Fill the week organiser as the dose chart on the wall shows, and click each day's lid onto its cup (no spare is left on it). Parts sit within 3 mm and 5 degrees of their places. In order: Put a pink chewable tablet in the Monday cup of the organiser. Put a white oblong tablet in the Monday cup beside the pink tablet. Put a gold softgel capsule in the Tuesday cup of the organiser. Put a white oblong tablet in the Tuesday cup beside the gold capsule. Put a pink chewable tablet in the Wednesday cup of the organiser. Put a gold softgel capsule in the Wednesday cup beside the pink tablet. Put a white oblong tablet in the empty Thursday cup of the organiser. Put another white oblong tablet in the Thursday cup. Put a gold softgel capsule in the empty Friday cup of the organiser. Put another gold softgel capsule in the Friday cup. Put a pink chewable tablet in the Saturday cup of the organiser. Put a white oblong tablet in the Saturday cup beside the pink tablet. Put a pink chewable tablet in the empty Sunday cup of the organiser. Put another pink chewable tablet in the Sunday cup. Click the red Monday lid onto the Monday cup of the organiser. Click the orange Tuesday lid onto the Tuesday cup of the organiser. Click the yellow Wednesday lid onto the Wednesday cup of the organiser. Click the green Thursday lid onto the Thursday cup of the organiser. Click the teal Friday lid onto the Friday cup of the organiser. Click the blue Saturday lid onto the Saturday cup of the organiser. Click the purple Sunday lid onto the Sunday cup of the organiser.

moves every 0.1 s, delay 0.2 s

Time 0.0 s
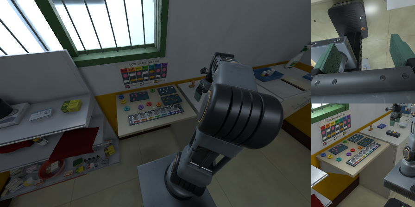C547 R569598355500600501595500531094e535538278

hold
B505500501
B517500504
B533500508
B546500511
B552501512
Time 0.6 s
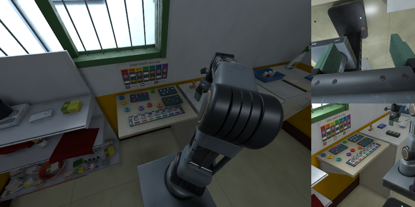C547 R569597355500600501595500531094e535538277

B551501512
B544500509
B531500505
B515500504
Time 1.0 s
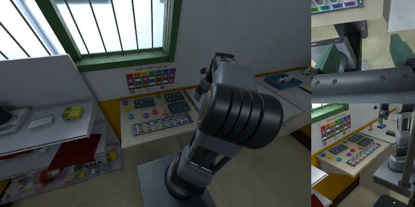C547 R569598355500600501595500531094e536538276

hold
hold
hold
hold
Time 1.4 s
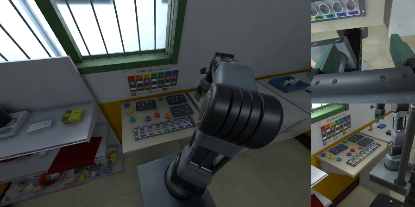C547 R569598355500600501595500531094e535538279

R490504504500500500460
R478509509500501500460
R464516516500502500460
R454521520500502500460
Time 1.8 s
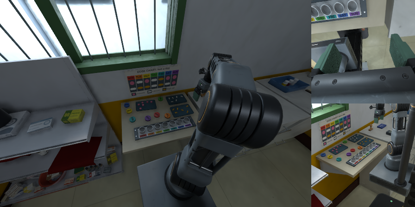C547 R566599356500600501595500531094e534538279

R449523522500502500460
R448523522500502500460
R448523522500501500460
R447523522500501500500
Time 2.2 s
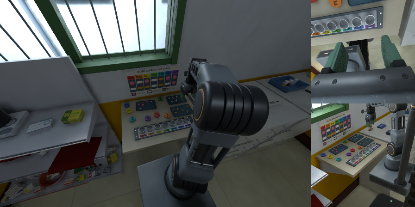C547 R546608365501600500596499527060e533538283

R447523522501502501500
R448523522501502501500
R448523523500502500500
R447524523500502500500
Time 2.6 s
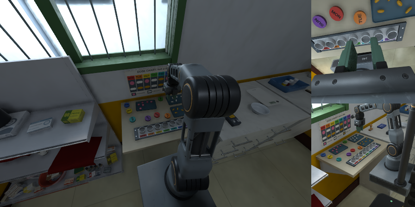C547 R523618375501600500597499525025e530541293

R447524523501502501500
R447524523501502501500
R448523523
R449524522500502500500
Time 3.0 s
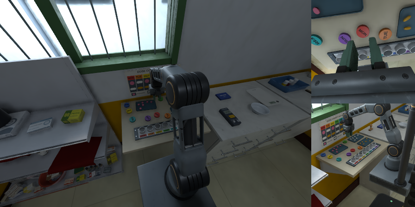C547 R500628385501600501598499522025e522547307

R453530520
R461535517501502501500
R477533511
R491527505
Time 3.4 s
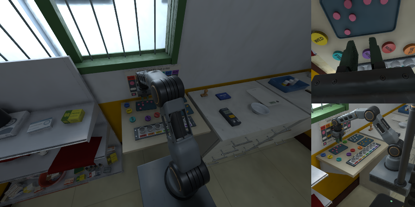C547 R478640394501600500598499520025e510559320

R499515502500501500500
hold
hold
R500500500
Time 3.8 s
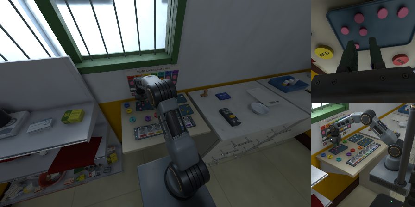C547 R474649396501600500598499518025e506566325

R500502500
R500509502
R501517504500499500500
R501520503
R501517501500500500497
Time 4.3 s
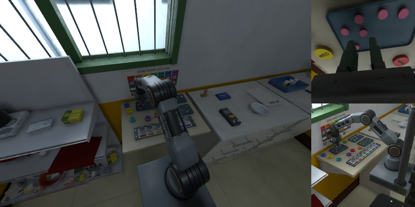C547 R474651396501600500598499518025e506567326

R501512500
R500507501
R500503500
R500500500500500500497
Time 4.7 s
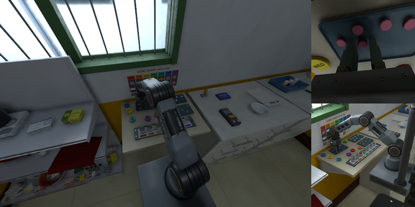C547 R474658397501600500598499518025e505570328

hold
R500500500500500500497
hold
R500500500500500500497
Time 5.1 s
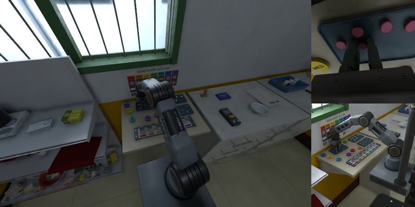C547 R474659397501600500598499518019e505571329

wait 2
R500490500
R500479498500500500497
R501475487
R501478473
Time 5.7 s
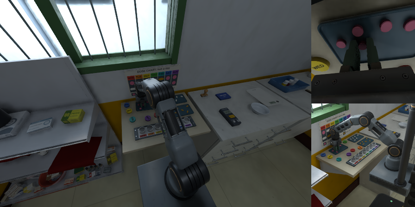C547 R474657397501600500598499518016e505570328

R501486457
R502494446
R502498442
R502499442500500500500
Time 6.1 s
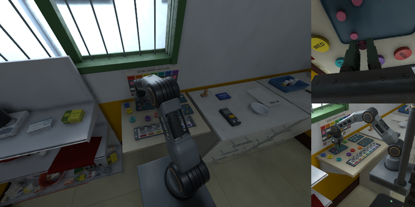C547 R475649386501600501598499518016e507559319

R502500442
R502500442
R502501443
R502504446
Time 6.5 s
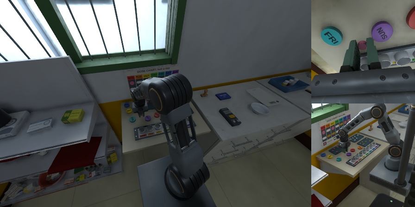C547 R476648360500600501598499518016e511547303

R502509462
R501513479
R500510492
hold
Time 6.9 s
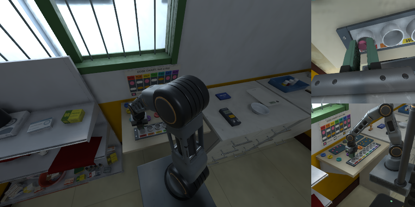C547 R476650339500600501598499518016e514542291

R500500500
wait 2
R499501500
R498503500500500500509
hold
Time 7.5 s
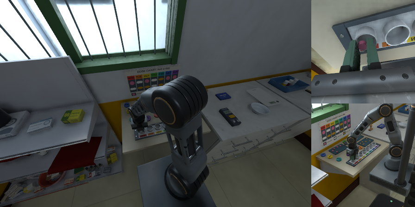C547 R476653336500600501598499518016e514542291

hold
R500500500
hold
hold
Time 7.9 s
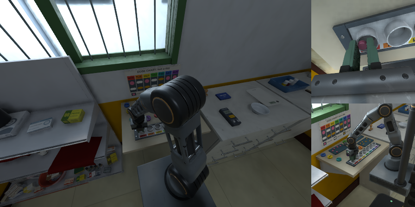C547 R476654336501600501598499518021e513543292

hold
hold
hold
R502492503500500500493
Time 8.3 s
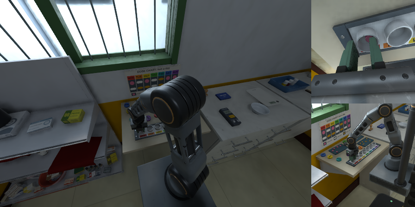C547 R476654336500600501598499518025e513543292

R505485507500499500500
R515486520
R525492533
R531497542500499500500
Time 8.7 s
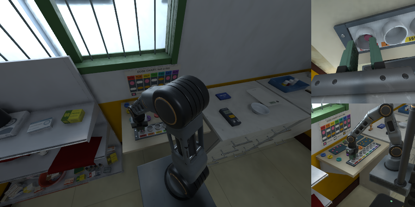C547 R477650338500600501598499519020e515542291

R534499545
R535500546500499500500
R535501546
R535501546
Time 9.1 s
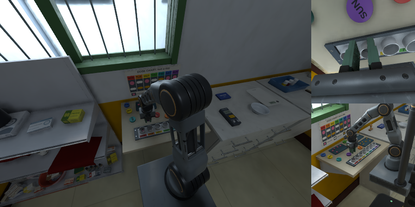C547 R489648354500600501598500520018e518543297

R534501546500499500500
R534501546
R535501546501499499500
R535501546501499499500
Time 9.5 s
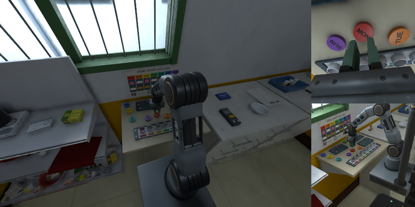C547 R505648374500600500598500521018e521548309

R534501546
R534501547500499500500
R534501546
R534502545501499500500
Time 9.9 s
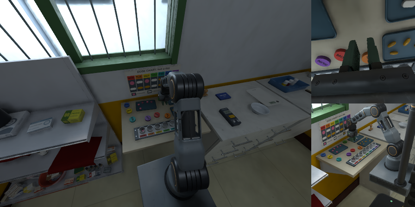C547 R520648394500600500597500523018e526557322

R532503543
R524506532
R515508520
R507506510
